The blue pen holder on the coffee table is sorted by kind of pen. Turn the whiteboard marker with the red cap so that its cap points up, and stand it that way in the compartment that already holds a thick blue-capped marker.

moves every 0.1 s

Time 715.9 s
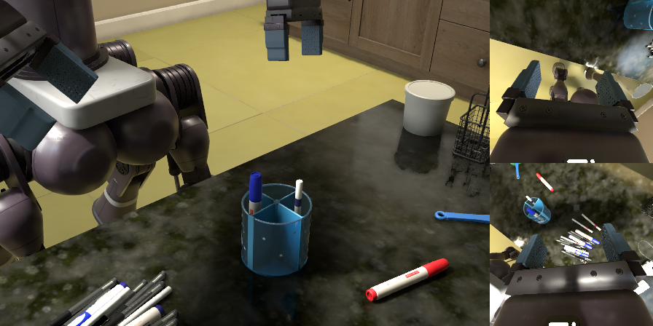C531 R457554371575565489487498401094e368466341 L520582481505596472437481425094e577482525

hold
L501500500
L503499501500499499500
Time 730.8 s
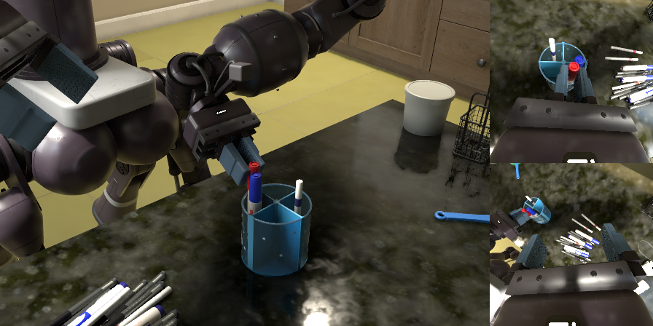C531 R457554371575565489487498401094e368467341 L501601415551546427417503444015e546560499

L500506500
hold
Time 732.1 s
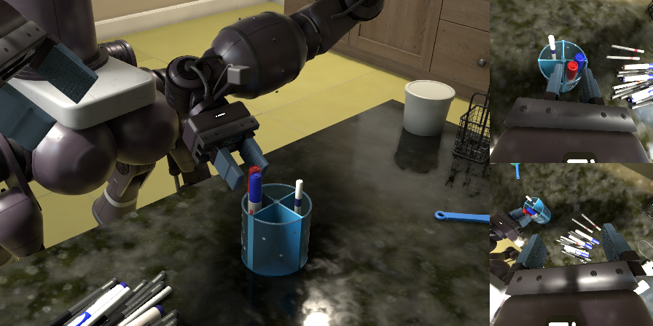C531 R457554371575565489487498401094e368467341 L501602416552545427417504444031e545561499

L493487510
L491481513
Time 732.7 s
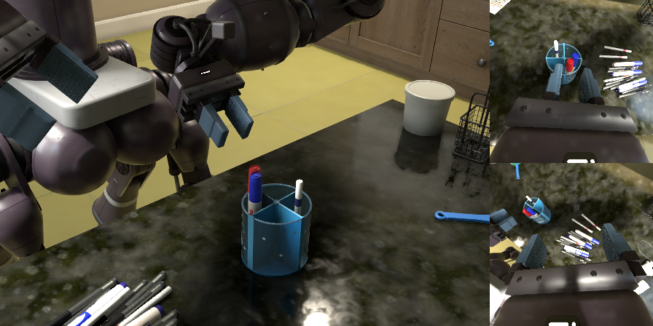C531 R457554371575565489487498401094e368466341 L495587424551546427417504444031e546560501

L494470509500500500540
L496476506500500500540
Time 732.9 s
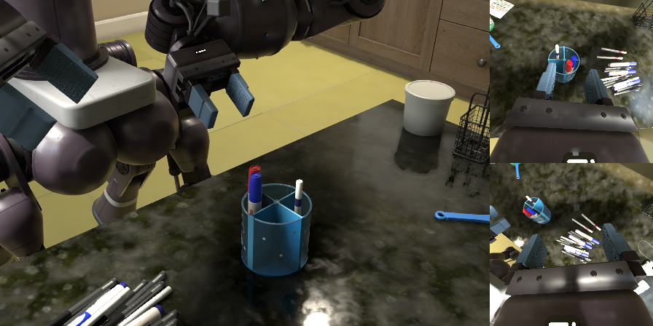C531 R457554371575565489487498401094e368466341 L494581426551546427417504444056e546560501

L498483503500500500538e498502501
L499491501e497503504
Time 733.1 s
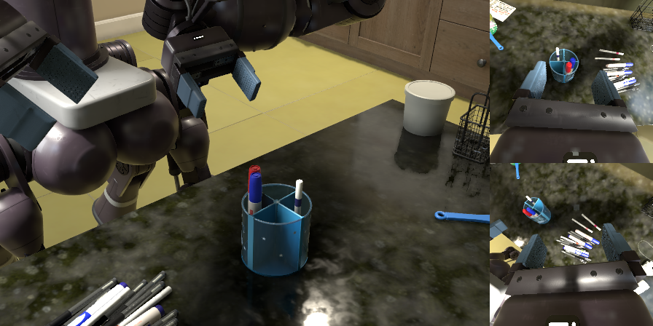C531 R457554371575565489487498401094e368467341 L493577427551546427417504444085e546560501

hold
L500499500
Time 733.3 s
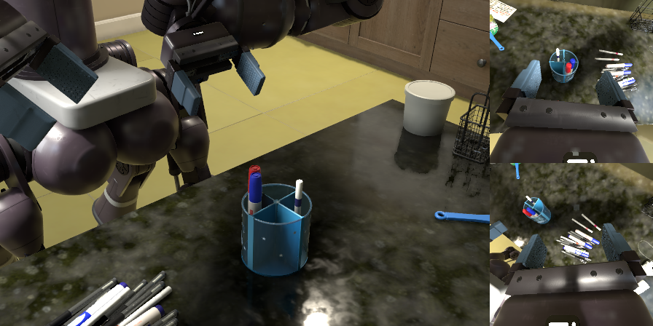C531 R457554371575565489487498401094e368467341 L493576427551546427417504444094e545561502

hold
hold
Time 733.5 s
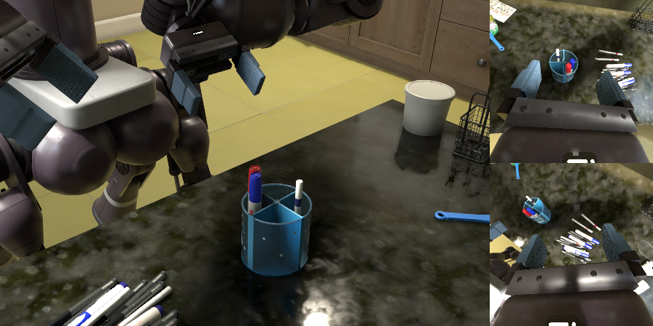C531 R457554371575565489487498401094e368467341 L493576427551546427417504444094e545561502

hold
hold
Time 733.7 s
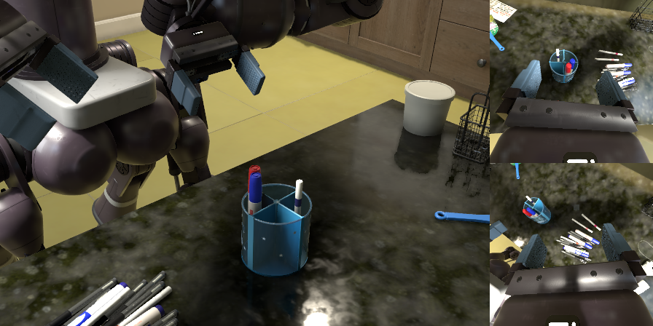C531 R457554371575565489487498401094e368467341 L493576427551546427417504444094e545561502

hold
hold
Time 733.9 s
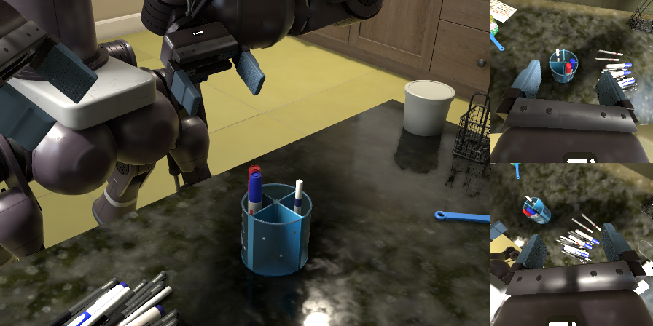C531 R457554371575565489487498401094e368467341 L493576427551546427417504444094e545561502

hold
hold
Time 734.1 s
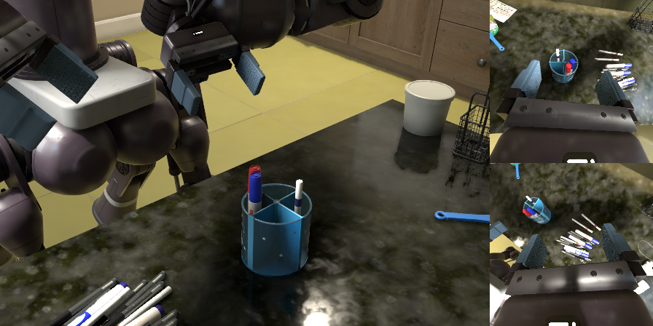C531 R457554371575565489487498401094e368467341 L493576427551546427417504444094e545561502

done
